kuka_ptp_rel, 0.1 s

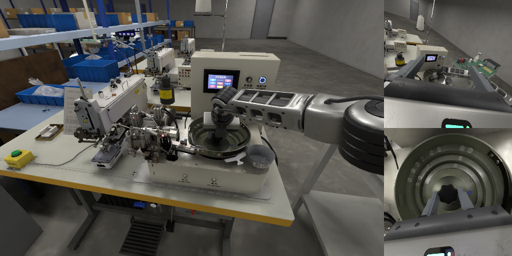R joints 92 1 -108 51 -99 58 51, 647 2 889, 47 5 -88, 11 -99 0, 44. L joints 74 53 7 134 -93 89 40, 330 208 1326, 81 -58 -7, -57 -81 10, 110. Torso joints 370. Camera 127 14 1262, 82 13 -56, 16 -99 0

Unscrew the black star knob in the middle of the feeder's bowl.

R: PTP_REL {A1 -1.18, A2 1.78, A3 2.43, A4 -0.29, A5 3.13, A6 -1.39, A7 -12.89}
R: GRIP(34.1)
